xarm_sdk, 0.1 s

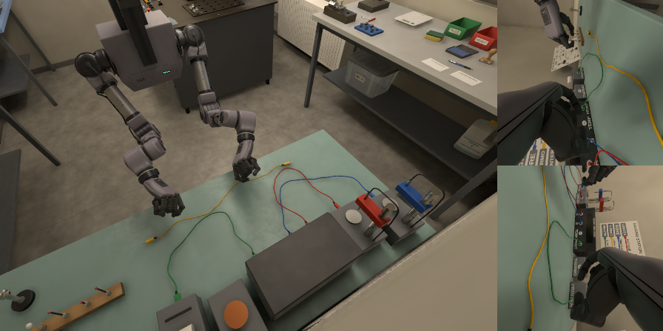R 725 -175 91, 65 -39 -65, 62 77 16, 11, tips 15 28 108, 22 64 110, 5 43 74, -11 40 66, -27 38 59. L 731 148 92, 77 16 -62, -33 93 -16, 10, tips 15 -29 108, 22 -64 110, 5 -43 74, -11 -40 66, -27 -37 59. Base. Camera 1187 -80 815, -56 27 -78, 48 88 -5
right.set_servo_cartesian([725.1, -175.1, 91.0, 166.5, 48.0, 131.0])
right.set_gripper_position(93)
right.move_thumb(15.2, 28.4, 108.1)
right.move_index(22.5, 64.4, 109.8)
right.move_middle(5.0, 43.4, 73.9)
right.move_ring(-11.3, 39.8, 65.5)
right.move_little(-27.1, 37.8, 59.5)
left.set_servo_cartesian([731.1, 148.3, 92.2, -165.6, 50.4, -149.6])
left.set_gripper_position(91)
left.move_thumb(15.1, -28.5, 108.2)
left.move_index(22.4, -64.2, 109.6)
left.move_middle(5.0, -43.4, 74.2)
left.move_ring(-11.3, -39.9, 65.7)
left.move_little(-27.0, -37.4, 59.5)
base.move(0.0, 0.0, 0.0)

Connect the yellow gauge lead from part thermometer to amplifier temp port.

right.set_servo_cartesian([727.5, -211.3, 85.1, 167.3, 48.9, 119.7])
right.set_gripper_position(94)
right.move_thumb(15.2, 28.3, 108.1)
right.move_index(22.2, 64.2, 110.2)
right.move_middle(5.0, 43.3, 73.3)
right.move_ring(-11.5, 39.8, 65.6)
right.move_little(-27.2, 38.1, 59.1)
left.set_servo_cartesian([722.1, 190.1, 86.2, -165.6, 50.4, -135.6])
left.move_thumb(15.2, -28.4, 108.2)
left.move_index(22.4, -64.2, 109.5)
left.move_middle(5.0, -43.4, 74.3)
left.move_ring(-11.3, -39.9, 65.8)
left.move_little(-27.2, -37.3, 59.5)
base.move(0.2, 0.2, 0.0)
